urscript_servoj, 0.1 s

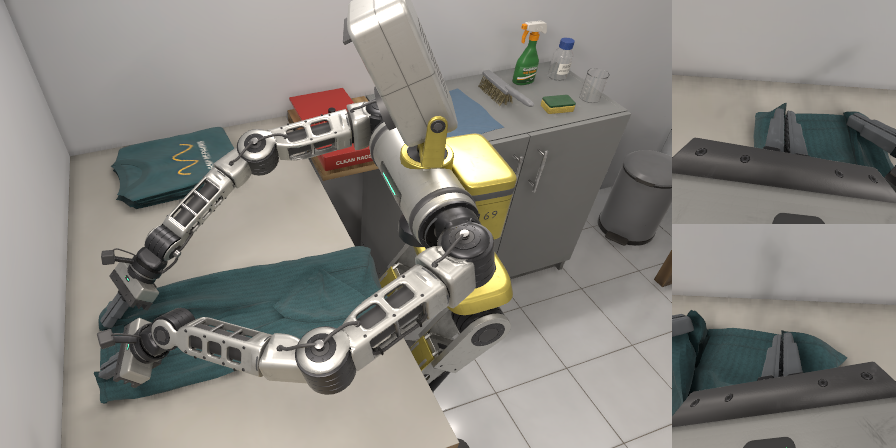R joints 84 5 -114 42 -98 21 28, 726 -26 822, 70 32 -63, 42 -91 0, 2. L joints 77 23 -87 61 -128 38 45, 714 121 846, 74 -20 -65, -18 -98 9, 4. Torso joints 334. Base. Camera 423 779 1748, -18 -71 -68, -97 25 -1
servoj([1.4689, 0.0941, -1.9903, 0.7267, -1.7050, 0.3582, 0.4850]) # right
rq_move(250) # right
servoj([1.3382, 0.4045, -1.5189, 1.0575, -2.2346, 0.6645, 0.7898]) # left
rq_move(246) # left
set_torso([0.334])
set_base([0.000, 0.000, 0.0000])

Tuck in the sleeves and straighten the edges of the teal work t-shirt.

servoj([1.4408, 0.0448, -1.9909, 0.6673, -1.7122, 0.3494, 0.4875]) # right
rq_move(243) # right
servoj([1.3328, 0.4239, -1.5077, 1.0643, -2.2025, 0.6407, 0.7646]) # left
rq_move(255) # left
